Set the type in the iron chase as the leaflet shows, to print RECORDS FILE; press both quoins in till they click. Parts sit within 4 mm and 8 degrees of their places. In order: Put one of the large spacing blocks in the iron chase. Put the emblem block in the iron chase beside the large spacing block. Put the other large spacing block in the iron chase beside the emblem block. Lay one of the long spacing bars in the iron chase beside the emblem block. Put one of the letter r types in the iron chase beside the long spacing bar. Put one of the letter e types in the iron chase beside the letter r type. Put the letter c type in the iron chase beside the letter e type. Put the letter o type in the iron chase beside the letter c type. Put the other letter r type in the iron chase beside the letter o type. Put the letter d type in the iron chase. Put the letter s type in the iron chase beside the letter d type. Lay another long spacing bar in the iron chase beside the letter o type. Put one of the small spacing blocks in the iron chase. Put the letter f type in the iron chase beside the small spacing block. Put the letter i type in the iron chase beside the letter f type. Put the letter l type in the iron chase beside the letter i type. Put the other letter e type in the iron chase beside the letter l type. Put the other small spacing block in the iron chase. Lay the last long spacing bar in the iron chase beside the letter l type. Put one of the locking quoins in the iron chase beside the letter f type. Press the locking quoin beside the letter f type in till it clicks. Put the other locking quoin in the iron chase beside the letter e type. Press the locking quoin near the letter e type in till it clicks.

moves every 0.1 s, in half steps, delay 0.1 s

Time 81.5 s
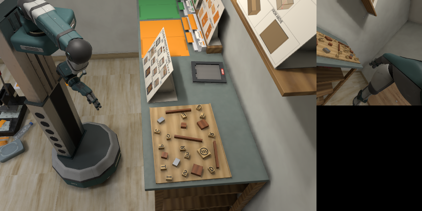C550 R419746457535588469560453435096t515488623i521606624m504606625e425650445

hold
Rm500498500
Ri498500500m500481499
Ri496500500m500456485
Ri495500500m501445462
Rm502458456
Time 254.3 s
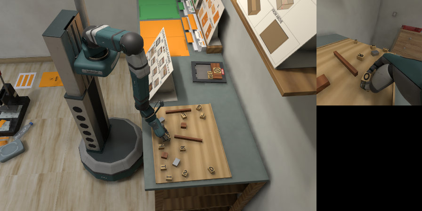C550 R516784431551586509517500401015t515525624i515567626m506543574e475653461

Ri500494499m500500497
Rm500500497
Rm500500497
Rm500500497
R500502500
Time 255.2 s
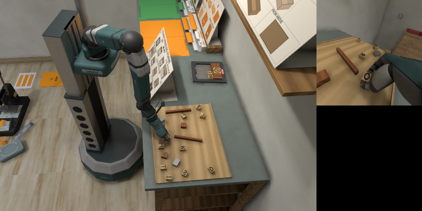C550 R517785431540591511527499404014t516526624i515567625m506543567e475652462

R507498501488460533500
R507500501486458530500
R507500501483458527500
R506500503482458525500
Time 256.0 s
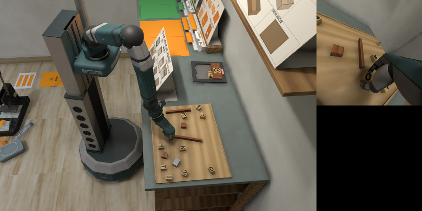C550 R517785431502600502570500428014t515526624i515567625m506543567e476648465

R500462500504510495500
R499456498512526485500
R520462508514524484500
R563480526509504491500
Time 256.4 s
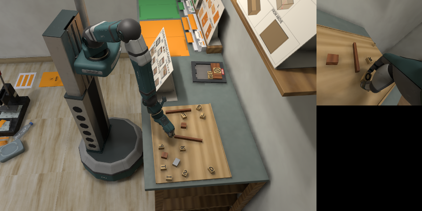C550 R517777431509599506561499421014t515526624i515567626m506543567e473642467

R594496541504486498500
R605500546502480499500
R606498548501482497500
R605496549501482497500
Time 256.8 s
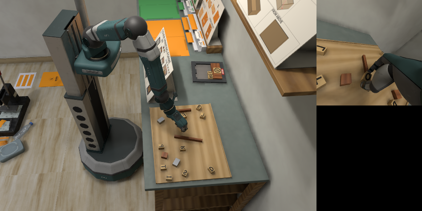C550 R537775440510599510568500426014t515526624i515567626m506543567e479642473

R605496549502484499500
R606496548501484497500
R605498549501484497500
R605498549501486497500
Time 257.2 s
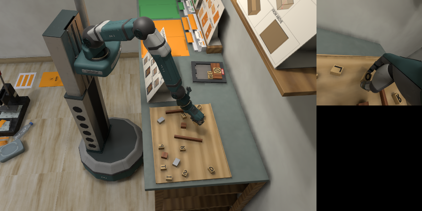C550 R560775450510599512576500435014t515526624i515567626m506543567e487648481

R605498549502486499500
R605498549502488499500
R581498539501492497500
R537498519
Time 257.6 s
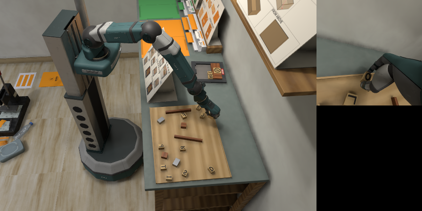C550 R582774460509599515582501443014t515526624i515567626m506543567e495657488

R507498505
hold
hold
R503500553500492500500t501509498i501491498m500501499
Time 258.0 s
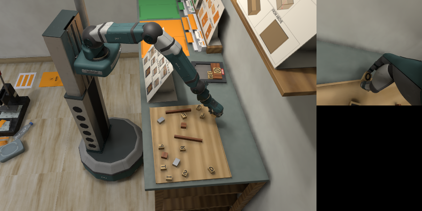C550 R584774461510598515583500444014t515526624i515567626m506543567e496659489

R505500605500484500500t501510498m500501498
R508500627500480500500i501490498m500501498
R508502627500480500500t501510498m500501498
R507500625502480499500m500501498
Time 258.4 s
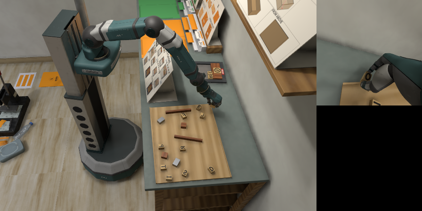C550 R585774482508598516589500454014t515526624i515566626m506544565e498656497

R506500628502480499500i502490497
R505500631502480499500
R508500631503480501500
R507500630503480501500
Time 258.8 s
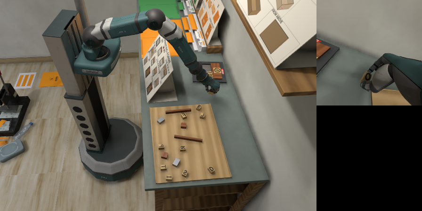C550 R586774509506598517595500467015t515526624i515566625m506545563e500654509

R507502630502480499500
R507500630502480499500
R507500630501480502500
R504502629501480502500
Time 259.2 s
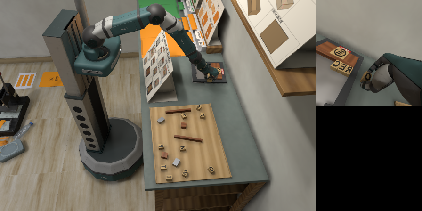C550 R588774536503598519598500482015t515526624i515566625m506545563e500656522

R505502626502480499500
R505508613502484499500
R502518589502488499500
R502512551502492499500
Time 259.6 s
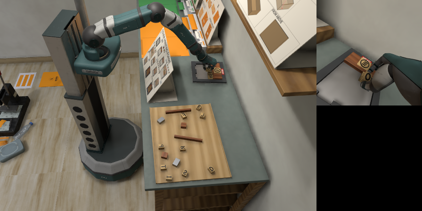C550 R589776561500598520600501495015t515526624i515566625m506545563e500660535

R500504518
hold
hold
hold
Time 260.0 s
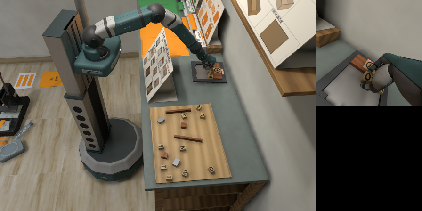C550 R589777565500598520600501497015t515526624i515566625m506545563e500663538

R500512500
R498526501
R498532501501502502500
R500530500
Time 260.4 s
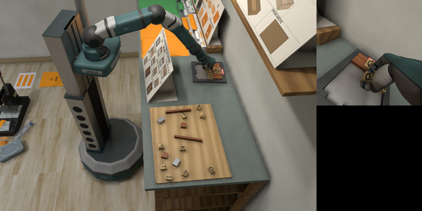C550 R588781565500598520600501497015t515526624i515566625m506545563e501665538

R498524496
R500514496
R500506496
R500502496
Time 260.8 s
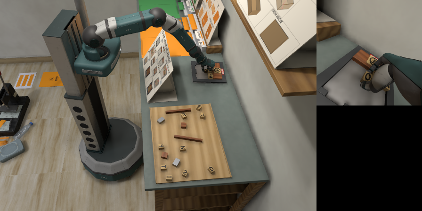C550 R588785565499598520600501497015t515526624i515566625m506545563e502669538

R500502496
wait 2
Rt501508498i501493498
Rt500503500i500498500
Rt500499500i500501500
Rt500497500i500503500
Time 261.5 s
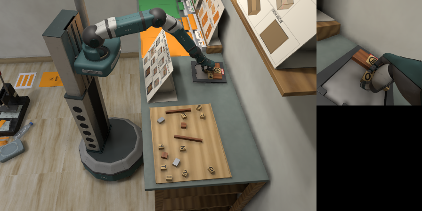C550 R588785564499598520600501497016t516525625i516567625m506545563e502669538

Rt500496500i500503500
hold
Ri500503500
R500500500i500504500
hold
Ri499505501
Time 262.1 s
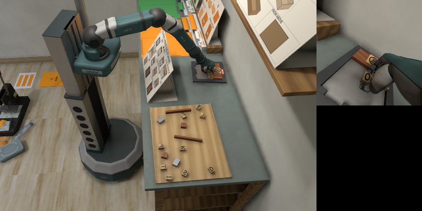C550 R588785564499598520600501496020t515521625i516568625m506545563e502669538

hold
Ri499505501
R502498499
R502488499i500505500
R500480500
R500474500501500497500
